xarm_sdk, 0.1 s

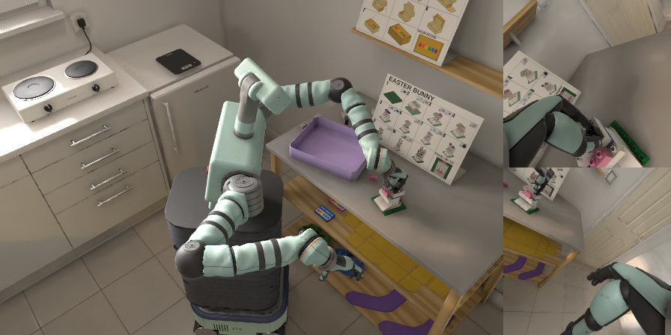R 378 -420 212, 0 0 -100, 99 17 0, 81, tips 13 -10 103, 18 89 104, 3 90 105. L 609 23 111, 1 1 -100, -91 -42 -1, 5, tips 13 -27 105, 13 -50 105, 5 -38 53. Base. Camera 245 -1100 1298, -10 71 -70, 99 9 -5
right.set_servo_cartesian([377.9, -420.3, 212.1, -180.0, 0.0, 99.9])
right.set_gripper_position(850)
right.move_thumb(12.7, -10.5, 103.3)
right.move_index(17.8, 89.1, 104.2)
right.move_middle(3.4, 89.7, 105.2)
left.set_servo_cartesian([609.3, 23.5, 111.4, -179.2, 0.2, -65.1])
left.set_gripper_position(48)
left.move_thumb(13.2, -26.6, 104.5)
left.move_index(13.1, -49.7, 105.5)
left.move_middle(5.4, -37.8, 53.0)
base.move(0.0, 0.0, 0.0)

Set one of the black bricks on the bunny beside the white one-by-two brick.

right.set_servo_cartesian([378.4, -420.2, 211.9, -179.9, -0.1, 99.9])
right.move_thumb(12.6, -10.3, 103.3)
right.move_index(17.8, 89.0, 104.3)
right.move_middle(3.4, 89.6, 105.3)
left.set_servo_cartesian([609.1, 24.0, 111.8, -179.7, 0.2, -65.1])
left.set_gripper_position(0)
left.move_thumb(14.3, -38.1, 101.3)
left.move_index(15.1, -38.1, 101.5)
left.move_middle(5.3, -37.3, 53.7)
